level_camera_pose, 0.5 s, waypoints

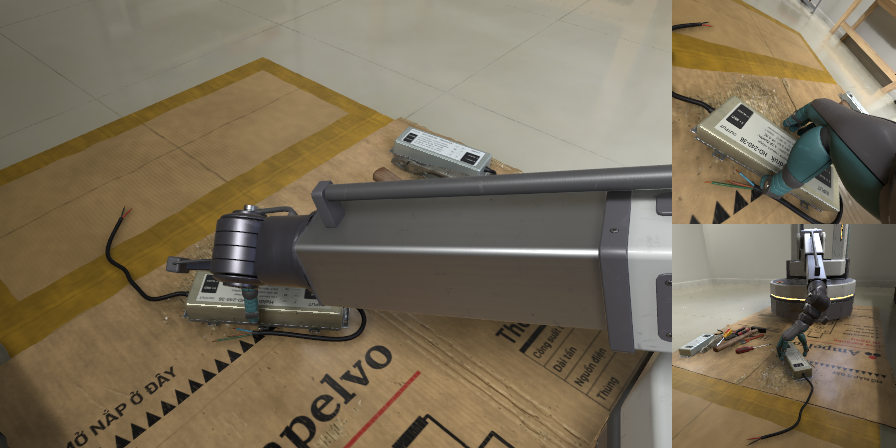R -114 608 510, -5 100 0, 8 0 100, 82, tips 15 0 123, 21 96 121, 4 98 123, -12 98 120, -29 97 101. Camera 655, 0 68 73, 100 0 0
R471652378495600500508500600082t500500500i500500500m500500500r500500500l500500500

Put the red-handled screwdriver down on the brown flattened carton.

R471655378495600500508500600086t500496499i500502500
